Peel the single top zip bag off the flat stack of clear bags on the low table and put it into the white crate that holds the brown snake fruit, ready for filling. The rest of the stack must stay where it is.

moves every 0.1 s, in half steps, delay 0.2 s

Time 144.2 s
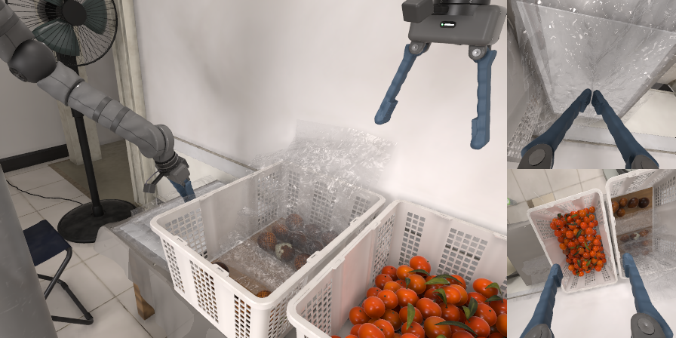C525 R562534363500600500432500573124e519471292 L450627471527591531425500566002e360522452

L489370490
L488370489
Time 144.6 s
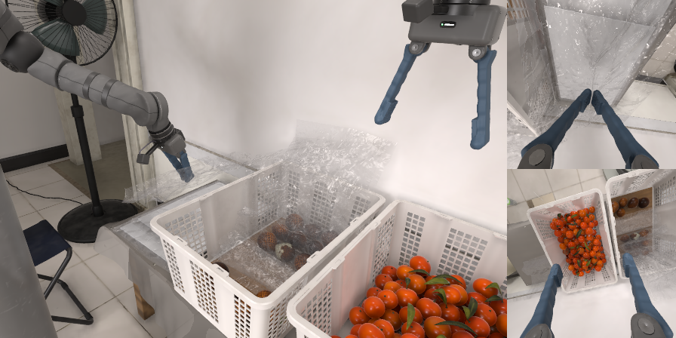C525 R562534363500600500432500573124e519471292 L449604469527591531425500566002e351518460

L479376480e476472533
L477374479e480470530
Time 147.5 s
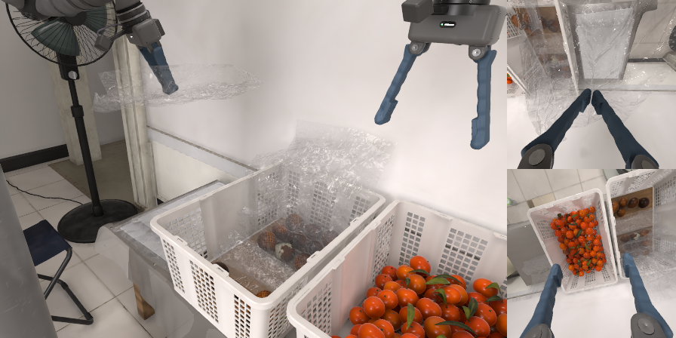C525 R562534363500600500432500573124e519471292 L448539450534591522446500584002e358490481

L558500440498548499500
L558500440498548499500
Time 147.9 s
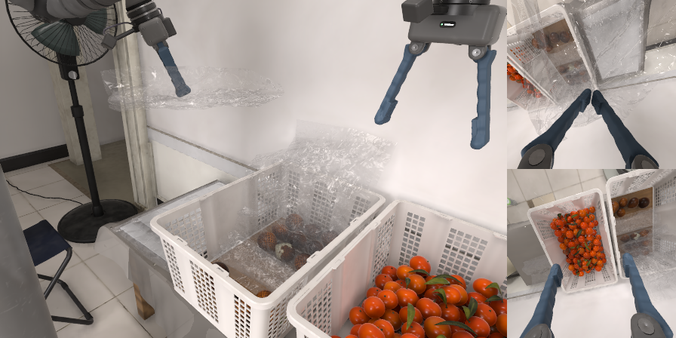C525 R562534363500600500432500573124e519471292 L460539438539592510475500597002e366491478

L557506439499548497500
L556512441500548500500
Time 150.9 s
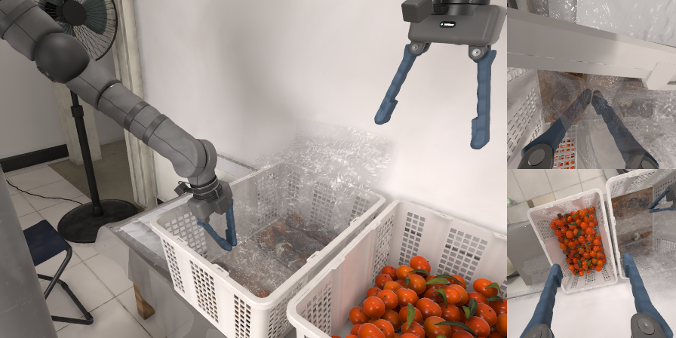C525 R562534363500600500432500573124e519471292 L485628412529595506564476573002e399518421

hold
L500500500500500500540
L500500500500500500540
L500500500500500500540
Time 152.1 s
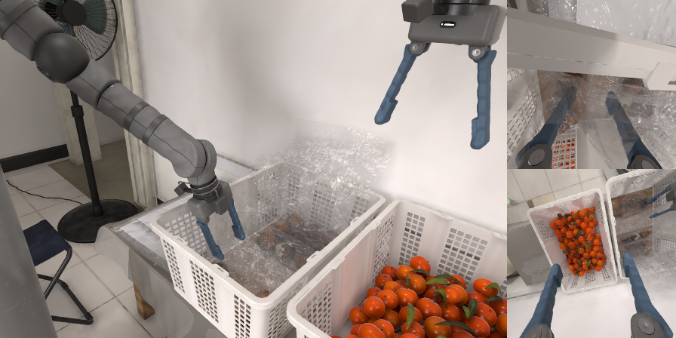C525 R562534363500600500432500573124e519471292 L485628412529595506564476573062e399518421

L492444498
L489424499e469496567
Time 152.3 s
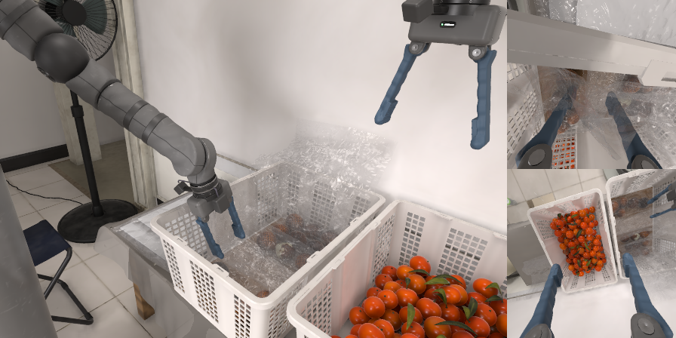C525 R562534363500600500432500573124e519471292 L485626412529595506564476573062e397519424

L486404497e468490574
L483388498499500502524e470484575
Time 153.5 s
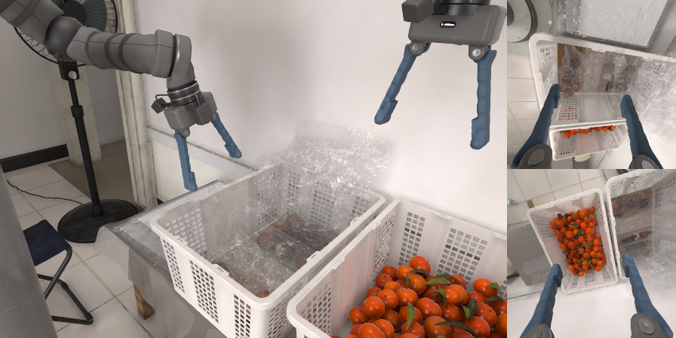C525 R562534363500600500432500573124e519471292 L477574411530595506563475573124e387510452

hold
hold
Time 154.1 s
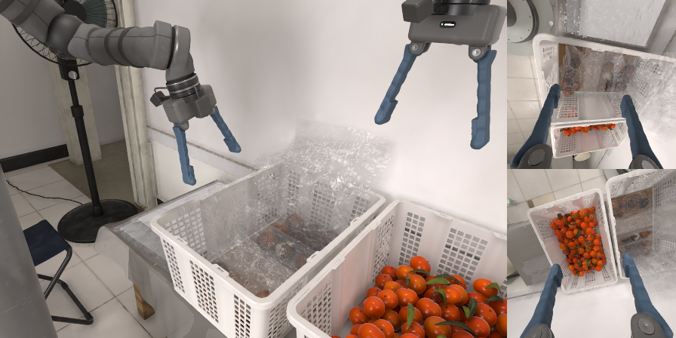C525 R562534363500600500432500573124e519471292 L477572411529595506564476573124e387510452

hold
hold
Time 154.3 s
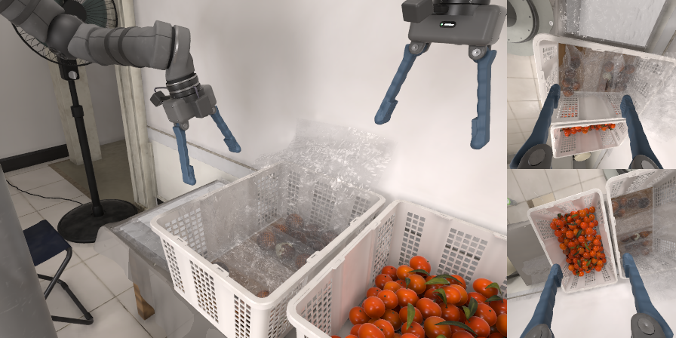C525 R562534363500600500432500573124e519471292 L477572411529595506564476573124e387510452

hold
hold
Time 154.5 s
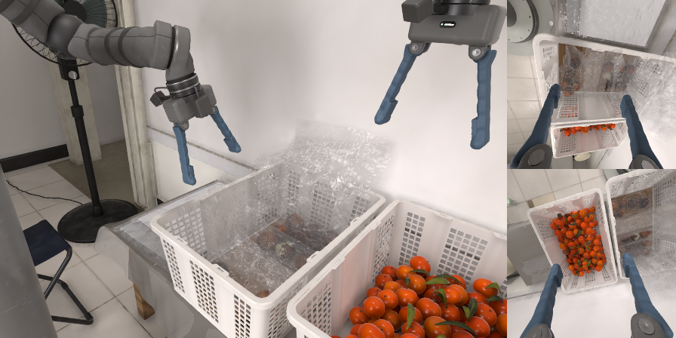C525 R562534363500600500432500573124e519471292 L477572411529595506564476573124e387510452

done
